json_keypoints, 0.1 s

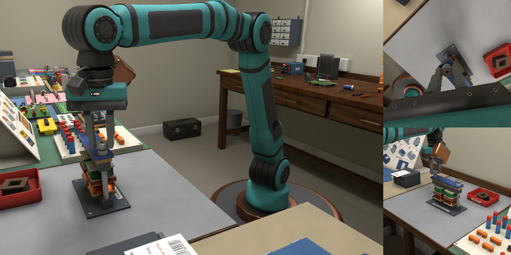R 835 45 159, 0 0 -100, 79 -62 0, 25. Base. Camera 1139 605 390, -68 -67 -31, -70 71 1
{"arm": {"points": [834.8, 45.3, 279.1, 817.5, 59.0, 159.0, 853.1, 31.0, 159.2]}, "base": [0.0, 0.0, 0.000]}

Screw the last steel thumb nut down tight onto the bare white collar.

{"arm": {"points": [836.0, 44.3, 278.8, 828.4, 64.1, 158.9, 842.9, 25.2, 158.7]}, "base": [-0.1, 0.0, 0.000]}
